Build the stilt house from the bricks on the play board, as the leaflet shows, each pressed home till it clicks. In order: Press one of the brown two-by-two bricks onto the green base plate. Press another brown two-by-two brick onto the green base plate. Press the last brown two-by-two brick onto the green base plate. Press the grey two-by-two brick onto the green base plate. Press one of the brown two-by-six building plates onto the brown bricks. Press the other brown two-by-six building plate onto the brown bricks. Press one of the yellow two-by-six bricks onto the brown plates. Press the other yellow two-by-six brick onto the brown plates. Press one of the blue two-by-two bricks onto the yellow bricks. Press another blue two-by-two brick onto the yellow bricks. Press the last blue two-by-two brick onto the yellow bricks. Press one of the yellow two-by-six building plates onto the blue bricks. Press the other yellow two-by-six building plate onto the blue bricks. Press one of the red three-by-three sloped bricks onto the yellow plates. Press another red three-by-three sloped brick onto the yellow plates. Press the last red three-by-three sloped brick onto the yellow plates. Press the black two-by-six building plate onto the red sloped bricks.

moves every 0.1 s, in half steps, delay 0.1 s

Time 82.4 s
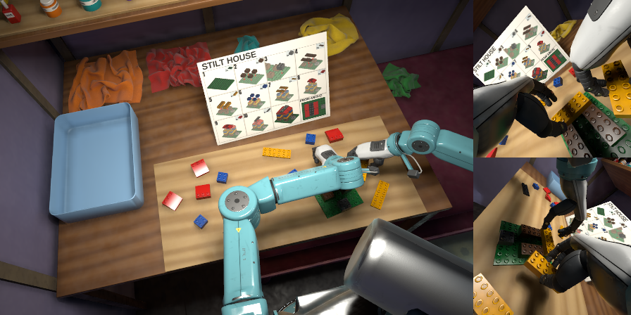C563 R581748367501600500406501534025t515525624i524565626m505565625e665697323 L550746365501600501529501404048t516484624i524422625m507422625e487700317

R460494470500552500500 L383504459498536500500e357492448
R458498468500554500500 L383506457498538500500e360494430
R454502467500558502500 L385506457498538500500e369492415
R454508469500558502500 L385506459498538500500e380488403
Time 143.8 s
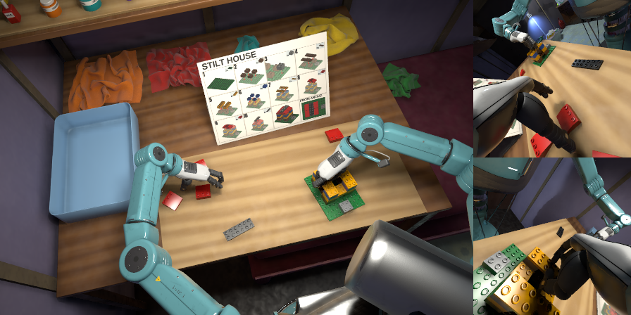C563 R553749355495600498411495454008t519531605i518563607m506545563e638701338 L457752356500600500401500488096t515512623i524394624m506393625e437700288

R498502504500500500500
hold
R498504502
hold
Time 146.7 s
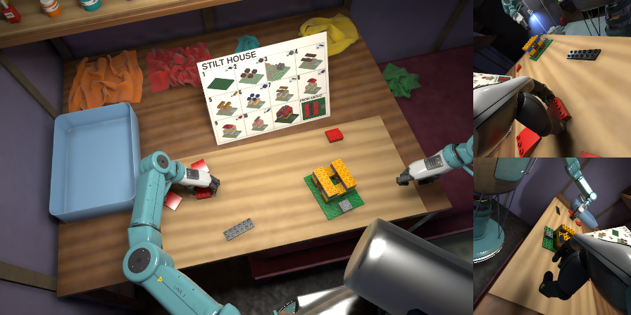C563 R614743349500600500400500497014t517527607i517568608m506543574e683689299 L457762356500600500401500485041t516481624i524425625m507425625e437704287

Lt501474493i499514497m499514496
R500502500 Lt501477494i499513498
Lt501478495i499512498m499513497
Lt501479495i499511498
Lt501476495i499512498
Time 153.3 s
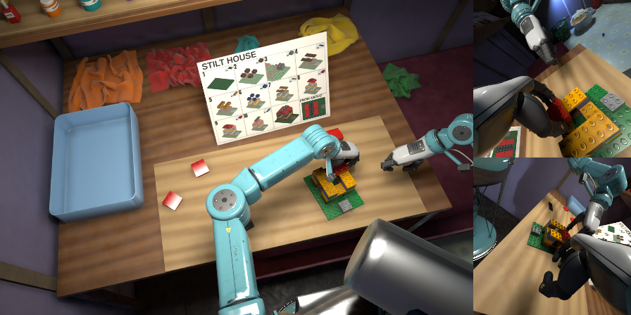C563 R603742363500600499400500500014t517527607i517568608m506543574e674692313 L564743366498600498409497460045t515485624i524425625m507425625e484696317

R424488599502506500500 L500494500t500506500i500495500m500495500
R424488599502506500500 L500484500t500509499i500489500m500488500
R425488594502506500500 L498474502t500506500i500491500m500491500e500478502
R433490586502506500500 L485462513t500502500i500495500m500495500
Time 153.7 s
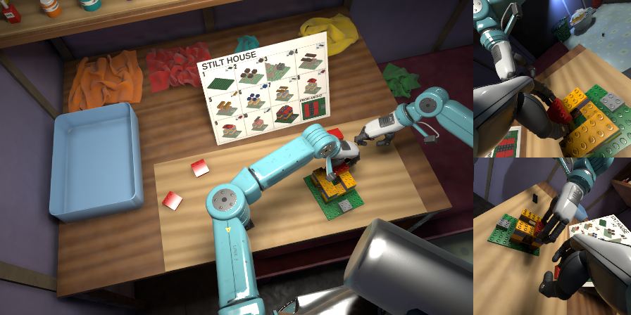C563 R587739384500600499400500504014t517527607i517568608m506543574e655694331 L564742366497600498409497460055t515490624i524420625m507420625e484695318

R442492573502506500500 L466456530
R459496552 L441468554502498498500
R476498531 L420484573
R491500515502502500500 L418494575502498496500
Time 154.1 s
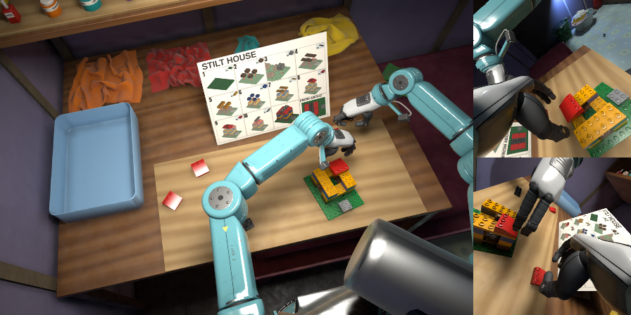C563 R575737399500600499400500508014t517527607i517568608m506543574e634692340 L557734372498600499409498459063t515492624i524415625m507415625e482691318

L430496566
L451500545502498498500
L471498526
L487500511
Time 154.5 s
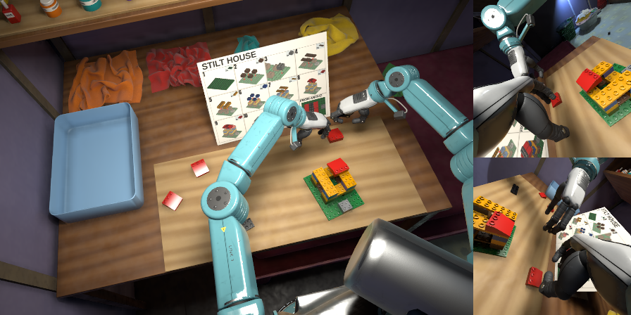C563 R573737401500600500400500508014t517527607i517568608m506543574e632692341 L542733385501600499409500458063t515492624i524415625m507415625e482691318

L496500504
hold
hold
hold
B501503507
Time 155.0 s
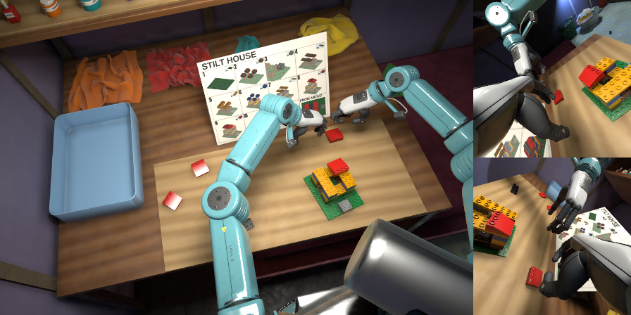C563 R573737401500600500400500508014t517527607i517568608m506543574e632692341 L541733387500600500409500458063t515492624i524415625m507415625e483691318

B502510521
B504517536
B505523548
B506528558
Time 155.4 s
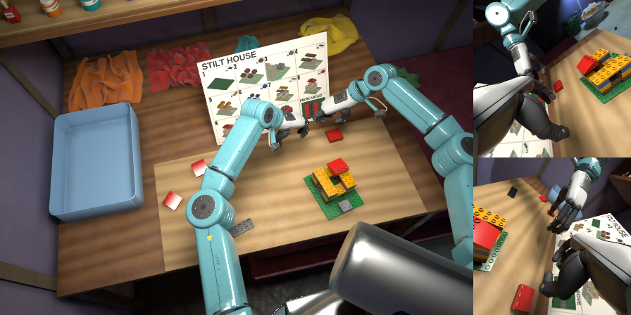C563 R555737401500600500400500501014t517527607i517568608m506543574e621692345 L523733385500600500413500451063t515492624i524415625m507415625e474691313

B507531566
B507533571
B507534572
B506533569
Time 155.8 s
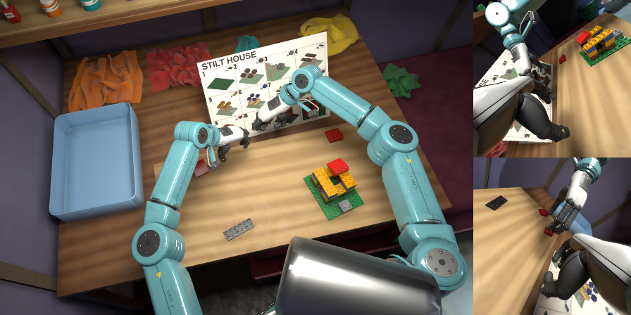C563 R506737396501600499402500480014t517527607i517568608m506543574e584692354 L478733374500600500425500434063t515492624i524415625m507415625e446691294

B506530564
B505526556
B505521545
B503515532
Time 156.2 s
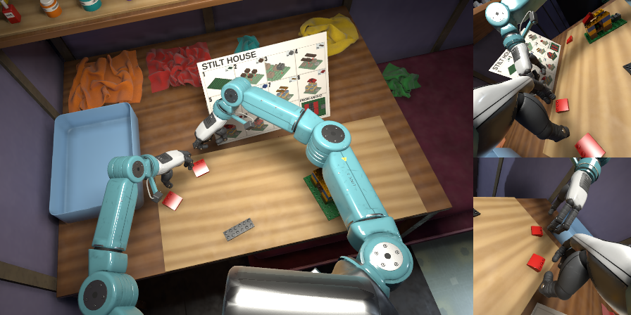C563 R463737383501600500408501462014t517527607i517568608m506543574e546692356 L440733355501600500439501421063t515492624i524415625m507415625e422691270

B502508517
hold
hold
hold
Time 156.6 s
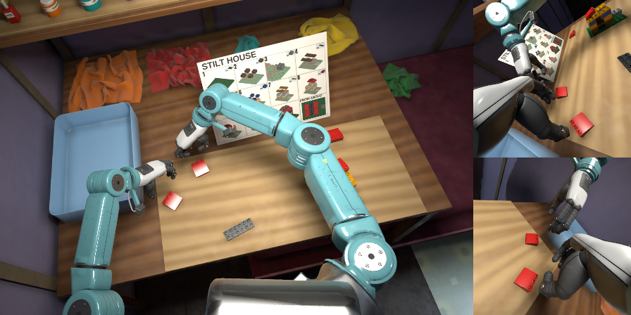C563 R453737378501600500409501458014t517527607i517568608m506543574e534692355 L432733350500600500442500418063t515492624i524415625m507415625e416691261

hold
hold
hold
hold
R498512500
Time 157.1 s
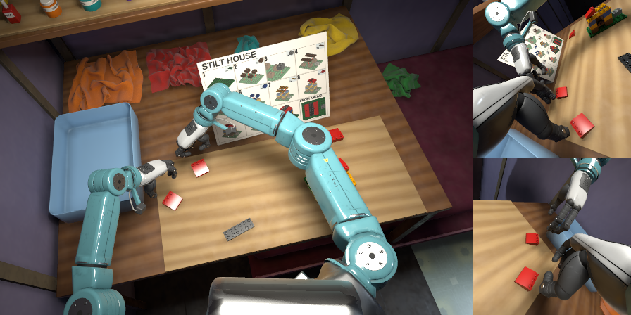C563 R454737379500600500409500458014t517527607i517568608m506543574e534692355 L432733350500600500442500419063t515492624i524415625m507415625e416691261

R498526498
R496548498500498500500
R496562496500496500500
R496554496
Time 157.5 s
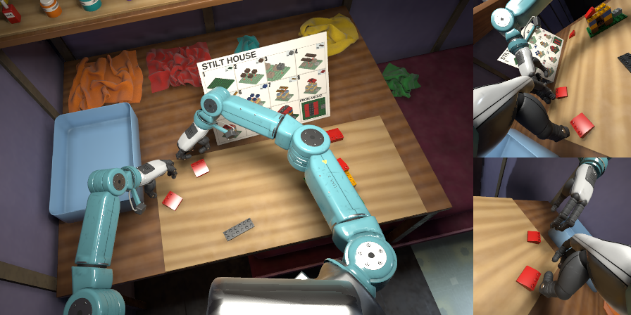C563 R453743378501600500409500458014t517527607i517568608m506543574e533695354 L432733350500600500442500418063t515492624i524415625m507415625e416691261

R496536498
R498518500
R500510500
hold
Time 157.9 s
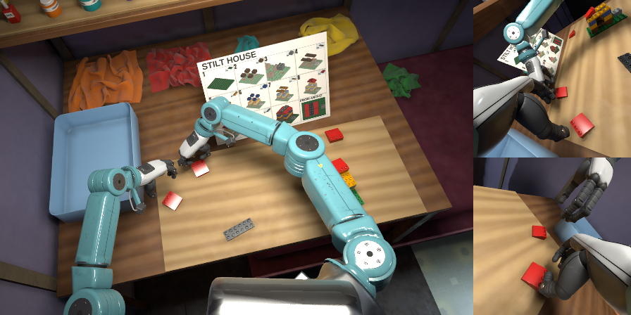C563 R452751378501600500410500456014t517527607i517568608m506543574e531699353 L432733350500600500442500418063t515492624i524415625m507415625e416691261

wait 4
Rt500500501i500501502
Rt501494508i499508510m499501511
Rt500480517i501522517m499512533
Rt500469516i502532513m499542547
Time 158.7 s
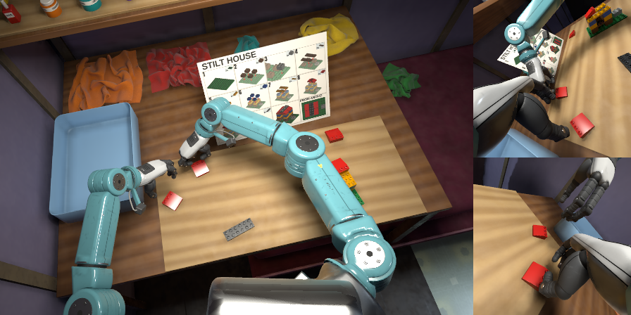C563 R452752378501600500410500456016t517526608i517570611m506543576e532699353 L432733350500600500442500418063t515492624i524415625m507415625e416691261

Rt499468509i506528506m500555540
Rt499479501i505513501m501547519
Rt498490498i505506499m501530503
hold
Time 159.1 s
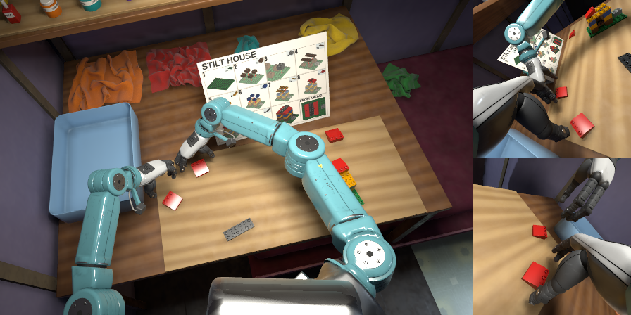C563 R452752378501600500410500456092t517491624i521604625m505592626e532699353 L432733350500600500442500418063t515492624i524415625m507415625e416691261

hold
Rt499499500
hold
hold
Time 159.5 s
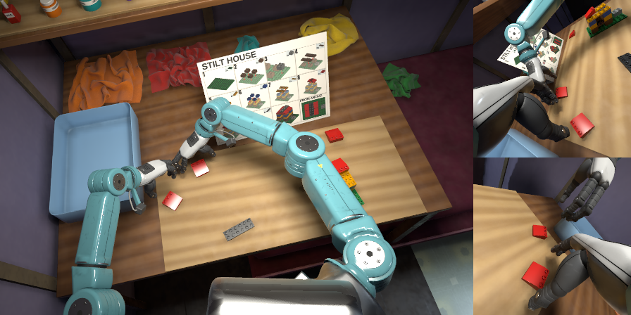C563 R452752378501600500410500456096t516488623i523602625m506606625e532699353 L432733350500600500442500418063t515492624i524415625m507415625e416691261

R500504500500500502500t500509502i500499500m500496501
R500508500t500512502i500493500m500490501
R500510500t500511501i500491500m500487500
R500510502t500511500m500489500
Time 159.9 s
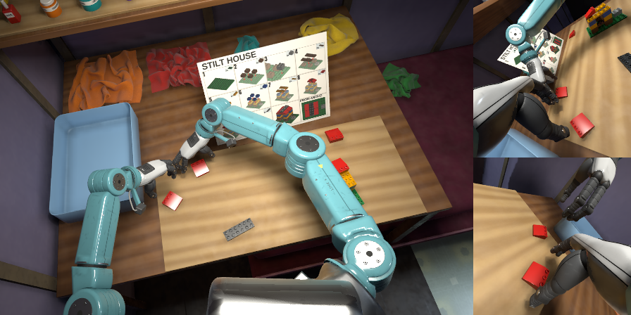C563 R452753378500600500410500456091t515494625i523599627m506602626e532700353 L432733350500600500442500418063t515492624i524415625m507415625e416691261

R500510500t500509500i501493499m501489500
R500512500t500502500i500501500m500498500
R500522500t501515500i500492500m500491499
R500532500t500503500i500498500m500497500
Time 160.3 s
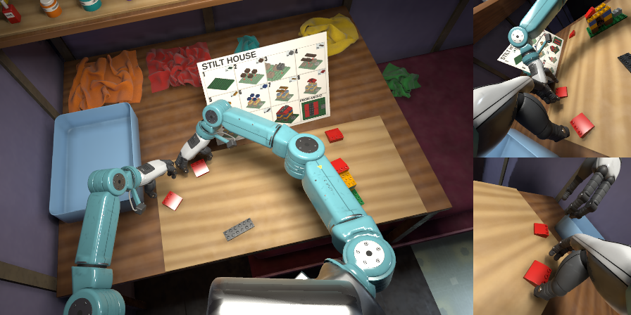C563 R452755378500600500410500456069t515505625i524590626m506589626e532701353 L432733350500600500442500418063t515492624i524415625m507415625e416691261

R500532500
R500524500t499499499i500497499m500497500
R502516500t500506500i500491500m500492500
R500508500t500510500i500489500m500488500
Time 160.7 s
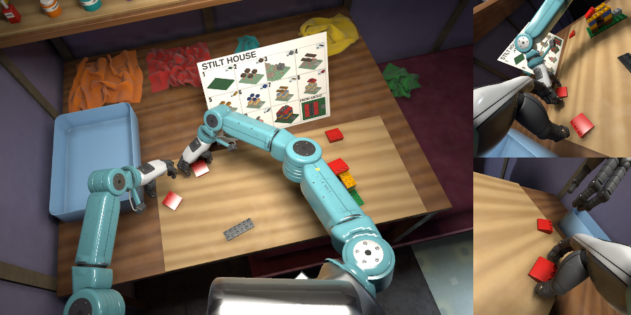C563 R452761378500600500410500456062t515510625i524587626m506585625e530704351 L432733350500600500442500418063t515492624i524415625m507415625e416691261

Rt500511500i500488500m500488500
Rt500505499i500497499m500497499
Rt501520495i499492498m500492497
Rt503535489i499486496m499485494
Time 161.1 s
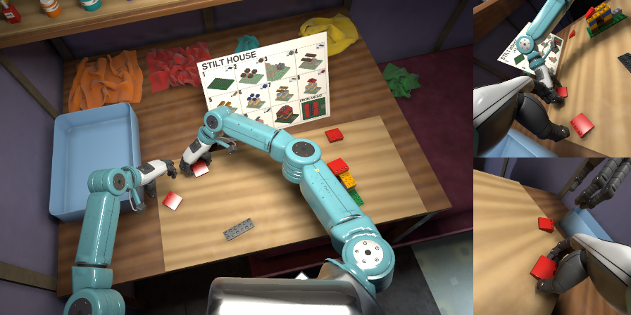C563 R452762378500600500410500456045t515516625i524576626m506575626e530704351 L432733350500600500442500418063t515492624i524415625m507415625e416691261

Rt503539487i498482496m499481494
Rt503539486i498479495m499478493
R502498500i498478495 L500502500
R502488500 L500514500
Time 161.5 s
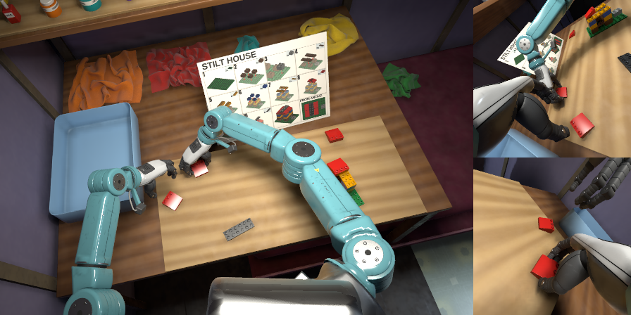C563 R452762378500600500410500456041t516520624i523576625m506576625e530704351 L432733350500600500442500418063t515492624i524415625m507415625e416691261

R508478500 L498532498
R532468494e553482521 L498560496500498500500
R563466488 L498578494
R593468483 L498568496500498500500
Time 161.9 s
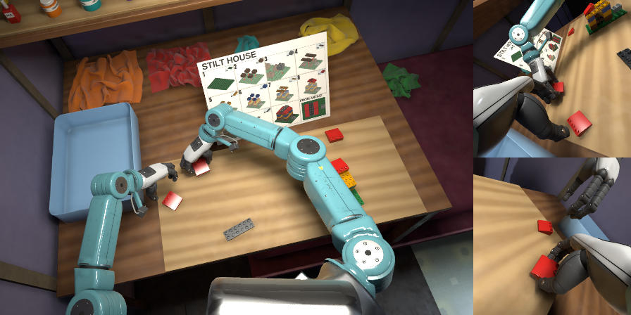C563 R455758378500600500410500456041t515519624i523575625m506575625e535702354 L432740350500600500443500418063t515492624i524415625m507415625e416695261

R611470478 L498544498
R619472475 L500522500
R621472475 L500510500
R621472475e621472481 L500504500
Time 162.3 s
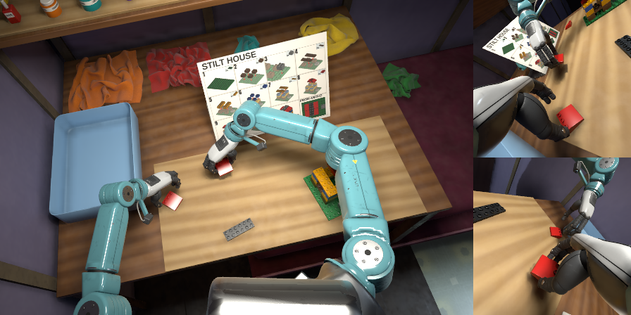C563 R477751373499600501410500457041t515519624i523575625m506575625e562700357 L431750349501600500443500418063t515492624i524415625m507415625e416701260

R621474475
R619474477
R619472477
R621472477
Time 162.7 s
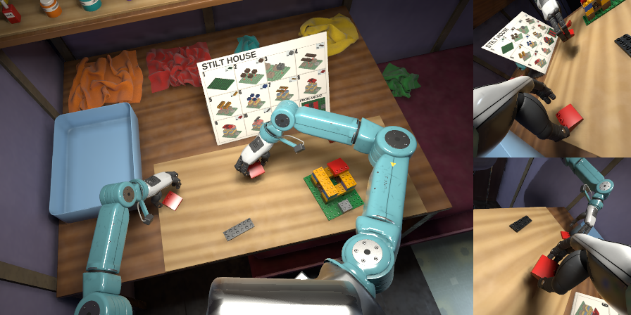C563 R502745368499600501410500457041t515519624i523575625m506575625e587694351 L431751349500600500443500418063t515492624i524415625m507415625e417701260

R621472475 L500500500
R619472475
R619472477
R621474477
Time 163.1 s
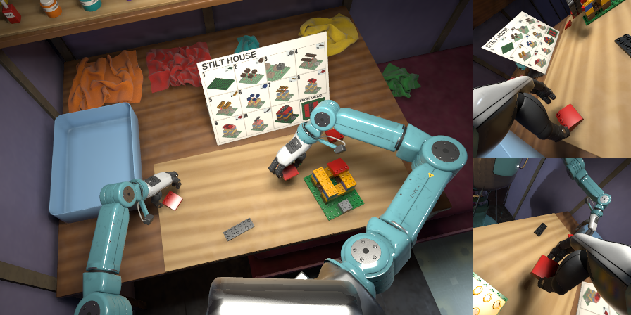C563 R528739363499600501410500457041t515519624i523575625m506575625e607685338 L431751349500600500443500418063t515492624i524415625m507415625e417701260

R621476477e561462416
R621484477e553470415
R617494477
R597508482
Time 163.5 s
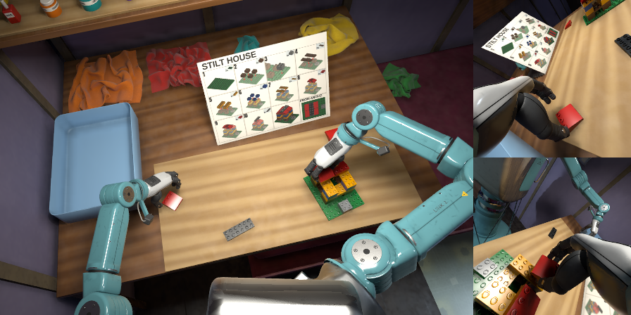C563 R553735358499600501410500457041t515519624i523575625m506575625e621677320 L431751349500600500443500418063t515492624i524415625m507415625e417701260

R569520488498502500500
R538526494
R514524497500500498500
R502516500
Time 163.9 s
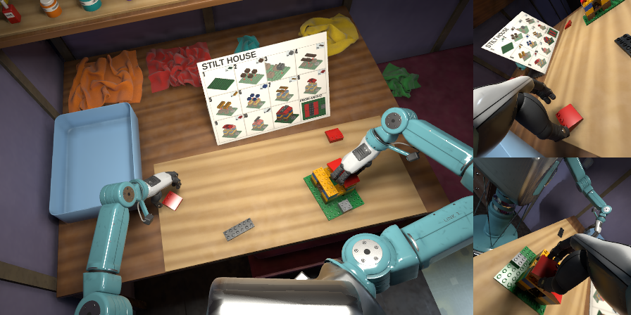C563 R569738355499600500410499457041t515519624i523575625m506575625e625674310 L431751349500600500443500418063t515492624i524415625m507415625e417701260

R498508500
R500504500
hold
hold
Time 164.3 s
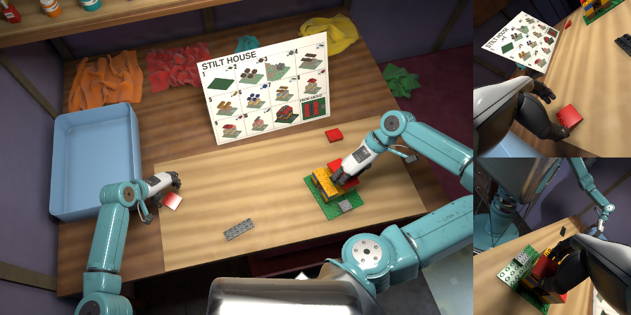C563 R569740355500600500410500457041t515519624i523575625m506575625e625674311 L431751349500600500443500418063t515492624i524415625m507415625e417701260

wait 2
Li500499500m500501500
Lt500504501i498494501m499511498
Lt500512501i495487501m498533480
Lt500517499i494484499m499539461
Lt500515498i494486498m501528455
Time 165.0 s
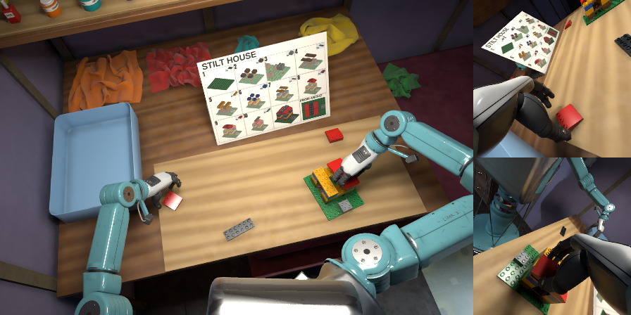C563 R569740355500600500410500457041t515519624i523575625m506575625e625674311 L431751349500600500443500418064t515500626i521405626m505437615e417701260

Lt500509498i496492498m501511469
hold
Lm500501495
Lt500501500
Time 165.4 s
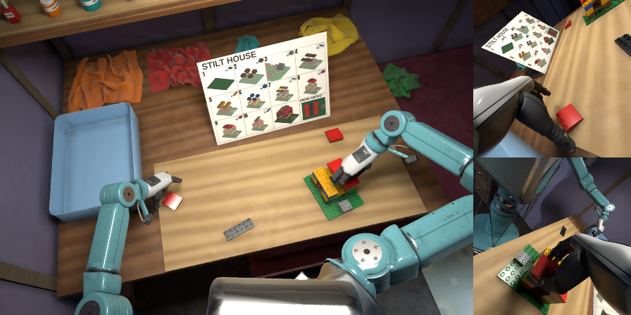C563 R569740355500600500410500457041t515519624i523575625m506575625e625674311 L431751349500600500443500418071t515512623i516394624m506456576e417701260

hold
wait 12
Rt502540485i498480495
hold
hold
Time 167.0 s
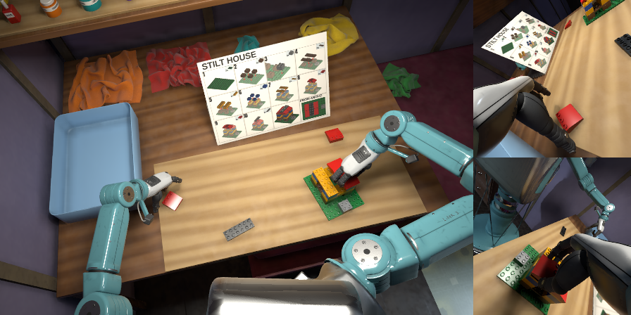C563 R569740355500600500410500457041t515519624i523575625m506575625e625674311 L431751349500600500443500418072t515512623i516394624m506457574e417701260

hold
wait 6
R496506502500502502500 L500504500500496500500t500495502i499508502
R494510506 L500508498500492500500t500490502i499514502
R494510508 L500510498500490502500t500487501i500517501
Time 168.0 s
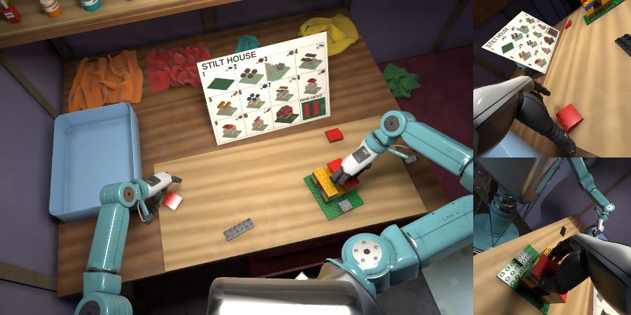C563 R569741355499600500409499458041t514519624i523575625m506575625e625674311 L431751349500600500444500417071t515512623i515396624m506457574e417701260

R494508506 L502510500500492500500t500488500i500512500
L502510500500492500500t500490500i500503500
R498502498 L500512500500492500500t500498500i500501500
R500502496 L500522500500494500500t500491501i501512500m500500498
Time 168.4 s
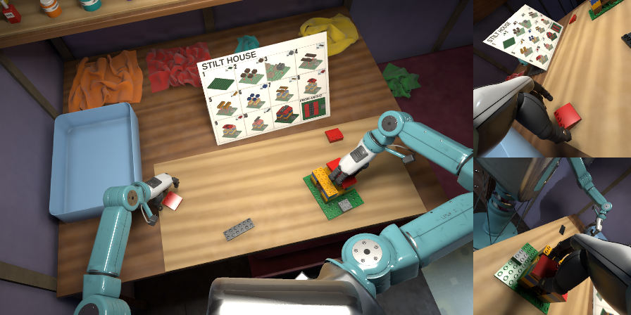C563 R568742356499600500409499458041t514519624i523575625m506575625e624675312 L431753349500600500450500414047t515497625i515412625m506457574e416702258

R504502496 L500532500500496500500t500499500i500501500m501500500
R504502500 L500532500t500498500i500501500m500500501
R504502502t505540485 L500524500t500498499i500499500m500500501
R500502502 L500516500t500492500i500508500
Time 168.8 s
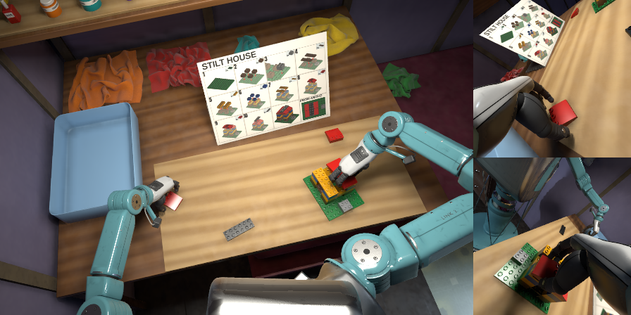C563 R568742356499600500409499458041t514519624i523575625m506575625e624674312 L431759349500600500453500412042t515493625i515415626m507457574e416705258

R498504500 Lt500491500i500511500
R498512500 Lt500489500i500511500
R500520500498500502500 Lt500491500i500506500
R500526500498500504500 Lt500495499i500508499m500500499
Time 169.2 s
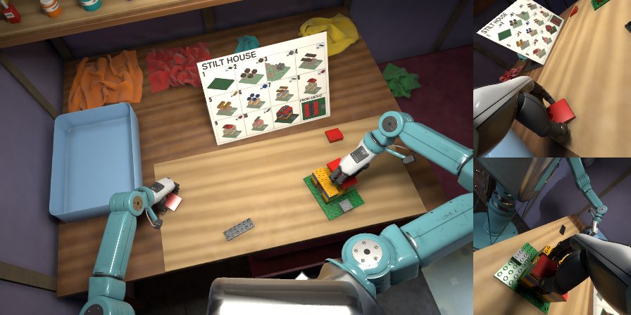C563 R568742356499600500409499458041t514519624i523575625m506575625e624675312 L431761349500600500453500412029t515485625i515425626m506457575e417706258

R500528500498500504500 L500502502t502480496i503524494m500500497
R500528500 Lt503466489i505537486
R500530502496500502500 Lt503463488i505538485m500500497
R500530502 Lt503461487i504538484m500500497
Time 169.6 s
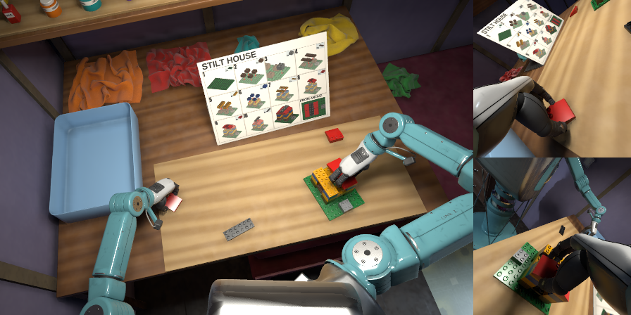C563 R568744356496600500409497458041t514518624i523574625m506574624e624675312 L431761349500600500453500412027t515483625i516427626m506457572e417706258

Lt504463488i503537485m500500497
Lt505465489i502536486m500500497
Lt505468491i501533488m500500497
Lt504471493i503529491m500500497
